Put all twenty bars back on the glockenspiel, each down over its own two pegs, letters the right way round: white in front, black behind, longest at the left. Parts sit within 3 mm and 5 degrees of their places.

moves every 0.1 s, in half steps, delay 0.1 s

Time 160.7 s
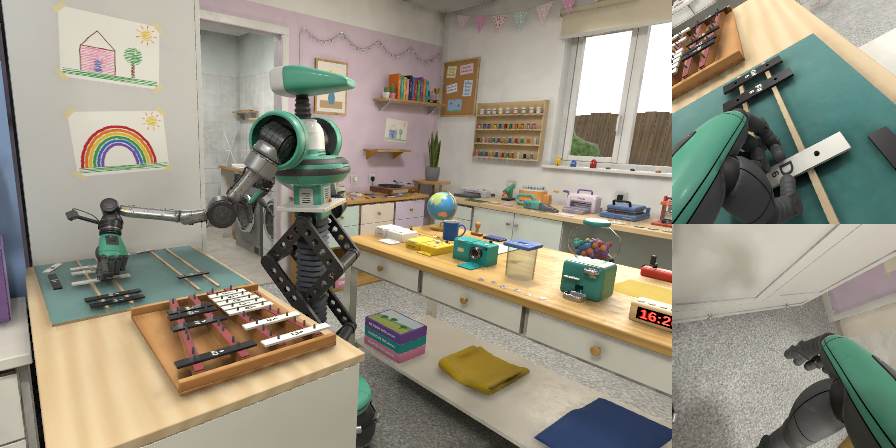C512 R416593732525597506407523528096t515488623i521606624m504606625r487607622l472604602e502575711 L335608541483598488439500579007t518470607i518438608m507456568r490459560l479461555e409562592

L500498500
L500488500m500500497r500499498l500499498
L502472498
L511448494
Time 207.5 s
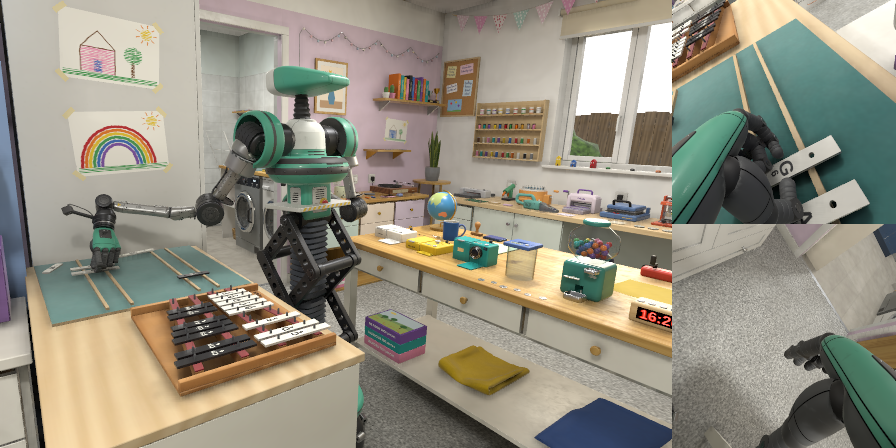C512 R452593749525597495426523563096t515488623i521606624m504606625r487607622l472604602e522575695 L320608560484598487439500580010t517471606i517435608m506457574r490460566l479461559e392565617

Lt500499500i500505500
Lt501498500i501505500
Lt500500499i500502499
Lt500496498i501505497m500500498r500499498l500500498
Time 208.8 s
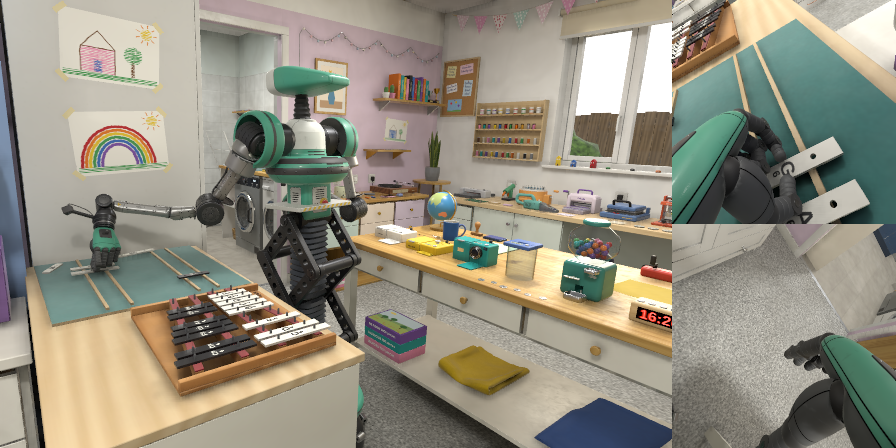C512 R452593749525597495426523563096t515488623i521606624m504606625r487607622l472604602e522575695 L320608561484598487439500580007t518470607i519439609m506457567r490460559l479460554e392565617

L507460497
L518436489m500499498r499499499l500499498
L539432477
L565446462
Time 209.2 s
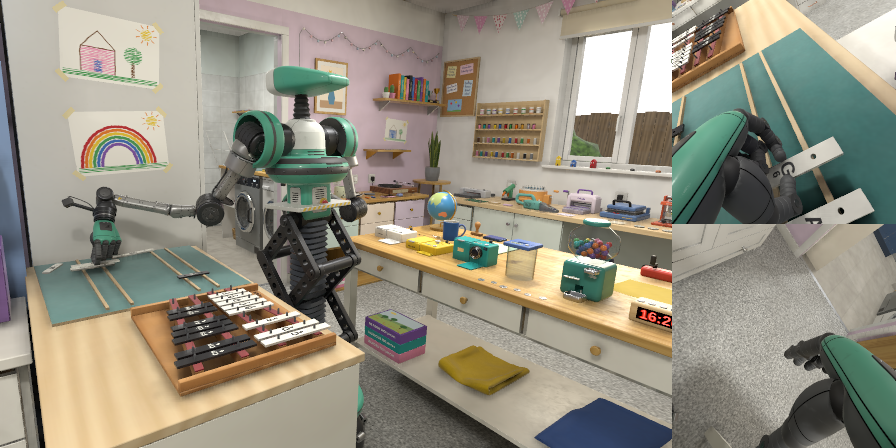C512 R452593749525597495426523563096t515488623i521606624m504606625r487607622l472604602e522575695 L322598559483598487439500580007t518470607i519439609m506456564r490459557l478459551e393566617

L583466451t500490494m500499499r500498499
L592484447500500500500
L593496445
L593500445e561524482
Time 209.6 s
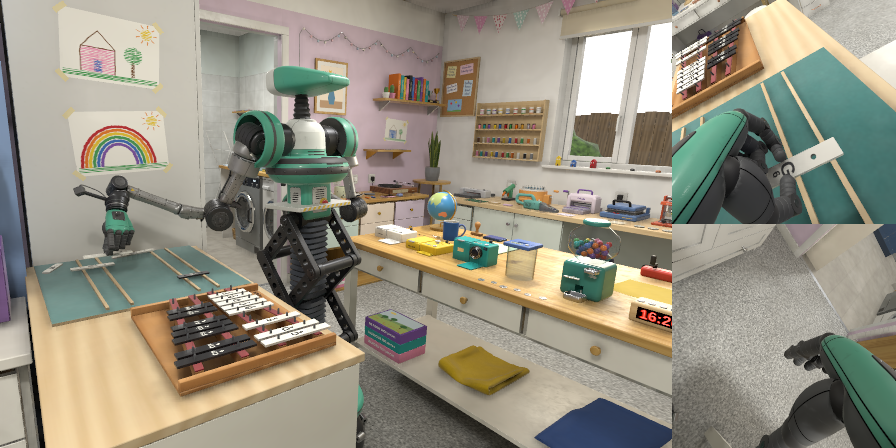C512 R452593749525597495426523563096t515488623i521606624m504606625r487607622l472604602e522575695 L340591548483598488440499580008t518470607i519439609m506455563r490457556l478458551e404572615

L595500444
L595500444498500500500
L593498445
L593498445
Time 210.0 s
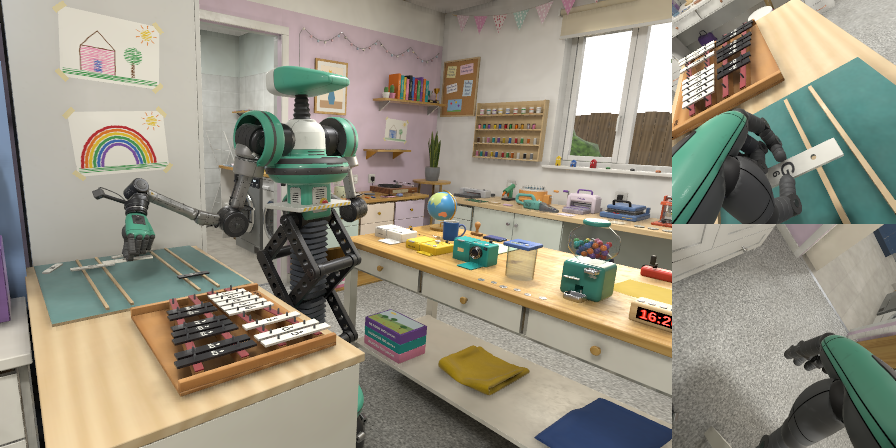C512 R452593749525597495426523563096t515488623i521606624m504606625r487607622l472604602e522575695 L360592536483598488440500580008t518470607i519439609m506455563r490457556l478458551e416575612

L593500445e554508484
L593500445e555506482
L593498445498500500500e550504486
L593498445e531502496
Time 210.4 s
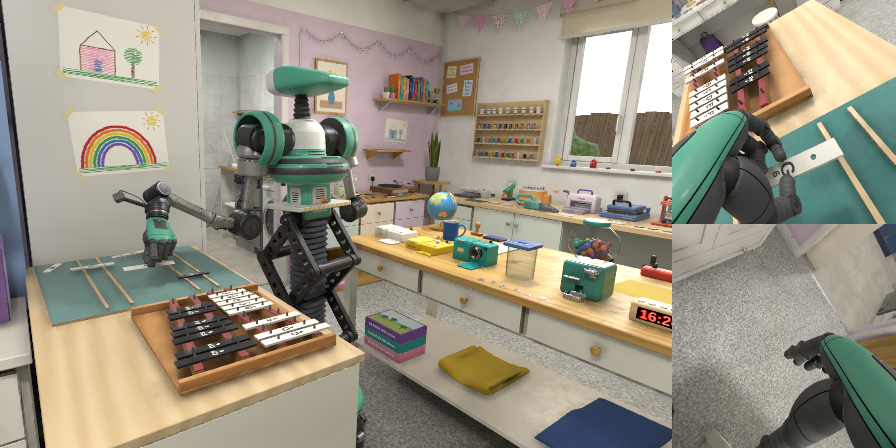C512 R452593749525597495426523563096t515488623i521606624m504606625r487607622l472604602e522575695 L381592524483598487439500580008t518470607i519438609m506455563r490457556l478458551e427577609

L593498445e502502511
L595500446e494500509
L595502446498500500500e512500492
L593500445e529500475
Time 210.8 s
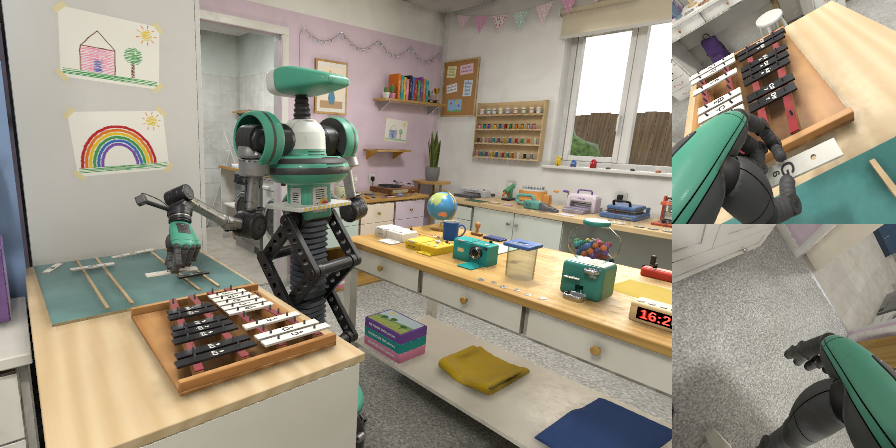C512 R452593749525597495426523563096t515488623i521606624m504606625r487607622l472604602e522575695 L401591512483598487440499580008t518470607i519438609m506455563r490457556l478458551e429577609

L593500445e537498469
L593498443
L593498445
L593498445498500500500
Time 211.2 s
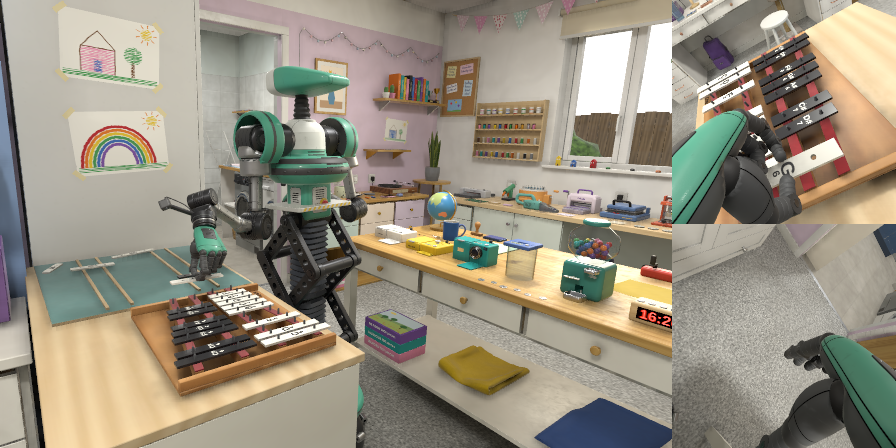C512 R452593749525597495426523563096t515488623i521606624m504606625r487607622l472604602e522575695 L419592501483598487440500580008t518469607i519438609m506455563r490457556l478458551e435576603

L593498445
L593500445
L593500445
L591500445498502502500
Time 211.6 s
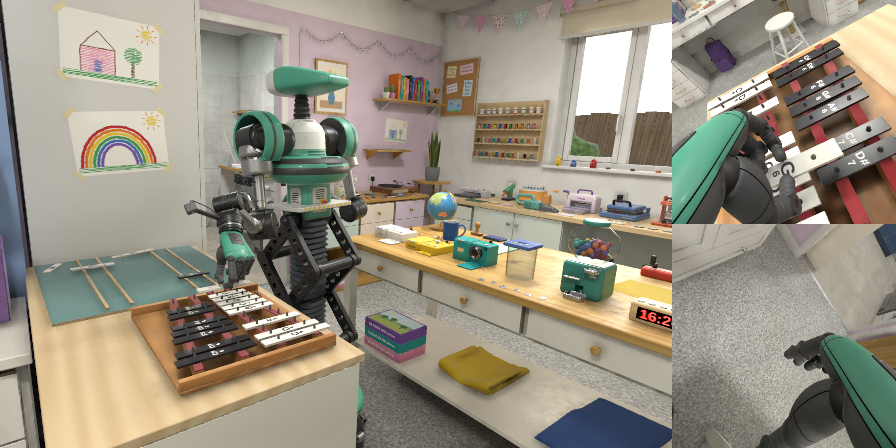C512 R452593749525597495426523563096t515488623i521606624m504606625r487607622l472604602e522575695 L442592488482598487440500580008t518469607i519438609m506455563r490457556l478458551e444573593

L586504446e553472462
L581510451e552472466
L564514464
L537520479
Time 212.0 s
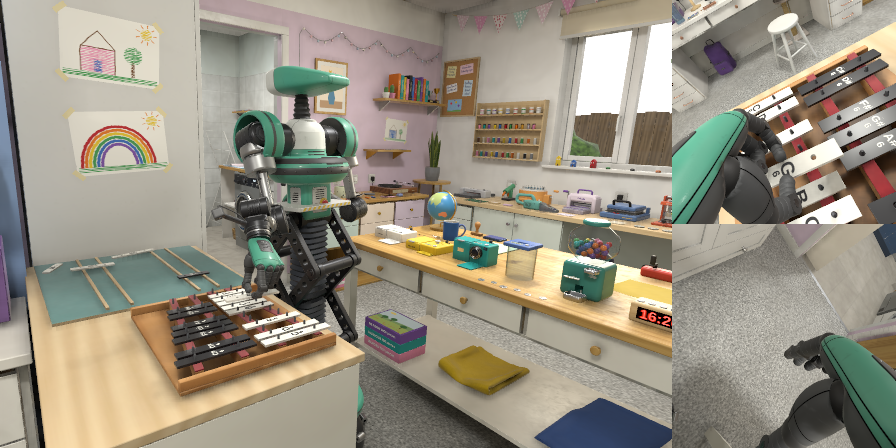C512 R452593749525597495426523563096t515488623i521606624m504606625r487607622l472604602e522575695 L460593477481597487440499580008t518469607i519438609m506455563r490457556l478458551e454567585

L516516491
L505508497
hold
hold
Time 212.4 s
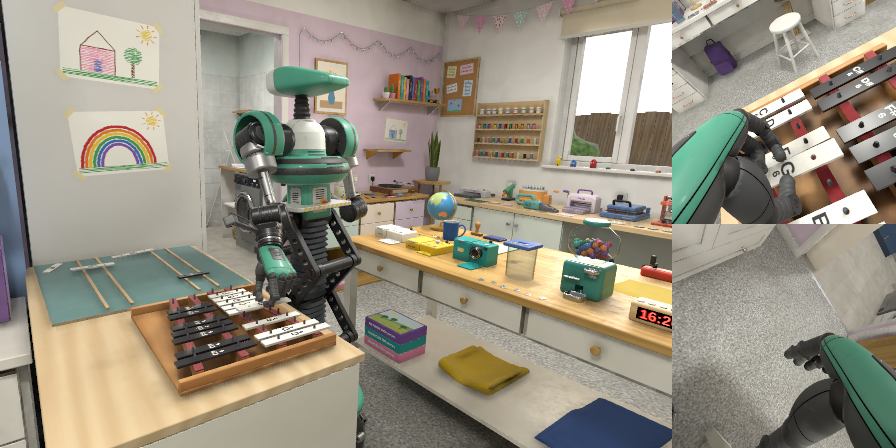C512 R452593749525597495426523563096t515488623i521606624m504606625r487607622l472604602e522575695 L463596475482597486440500580008t518469607i519438609m506455563r490457556l478458551e454567585

hold
L501504496500496498500t501491495
L504508491500494498500
L502510492
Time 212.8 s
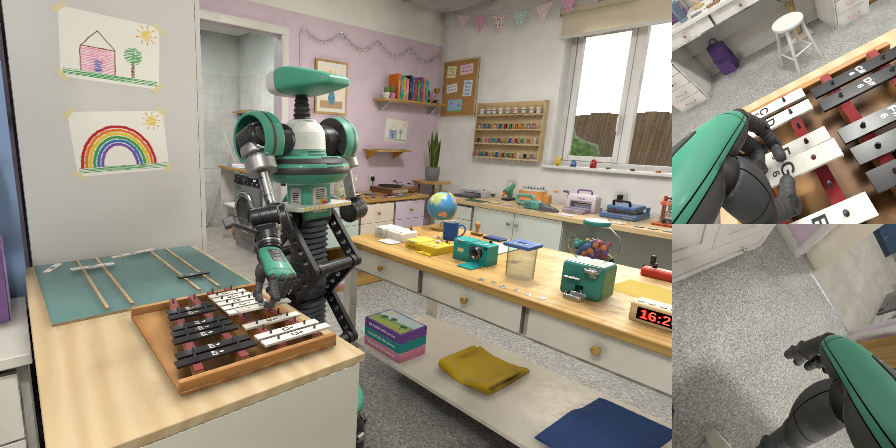C512 R452593749525597495426523563096t515488623i521606624m504606625r487607622l472604602e522575695 L464597474483598486438500579008t518470607i519439609m506455563r490457556l478458551e454567584

L501510496
L500510500
L500510502
L500510502
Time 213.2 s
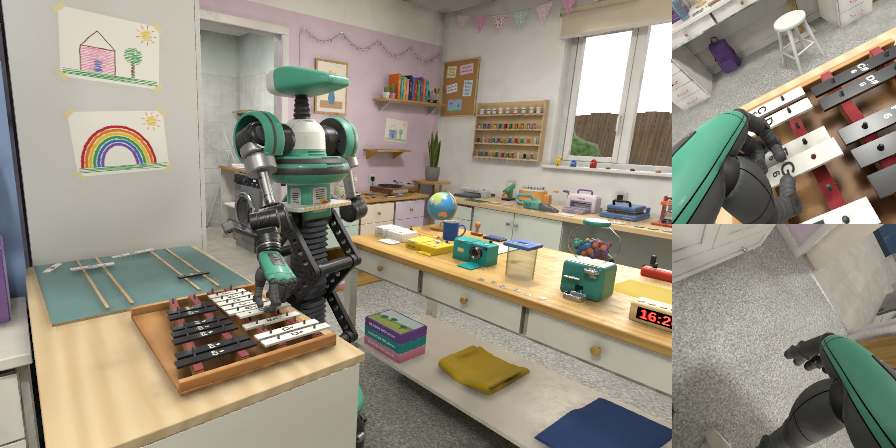C512 R452593749525597495426523563096t515488623i521606624m504606625r487607622l472604602e522575695 L464599474483598486438500579008t518470607i519439609m506455563r490457556l478458551e453567584

L500510500
L500508500
L500506500t501493497i501508496
L500504500t500497499i500503499
